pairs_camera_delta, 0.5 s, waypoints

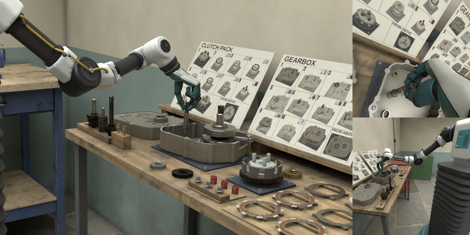R 37 -38 1828, 0 97 23, 96 -6 27, 5, tips 15 36 124, 24 56 125, 6 54 125, -10 43 55, -22 42 51. Base. Camera 534, 3 -97 -23

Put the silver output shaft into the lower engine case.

position x=+0 y=+1 z=-1 rotation rx=+0.4 ry=+0.4 rz=-1.5 grip=-5 thumb thumb_x=+1 thumb_y=+9 thumb_z=-3 index index_x=-2 index_y=-6 index_z=-3 middle middle_x=+0 middle_y=-4 middle_z=-2 ring ring_x=+0 ring_y=+0 ring_z=+0 little little_x=+1 little_y=-1 little_z=+1 | base forward=+0 left=+0 turn_left=+0.0
